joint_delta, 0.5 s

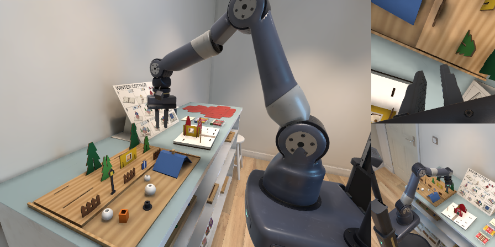R joints 16 34 78 0 67 40, 524 -132 125, 1 -1 -100, 83 56 1, 22. Torso joints 490. Base. Camera 244 523 356, 25 -92 -30, -96 -27 3

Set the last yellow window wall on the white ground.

R409534464502503800500 B500500500
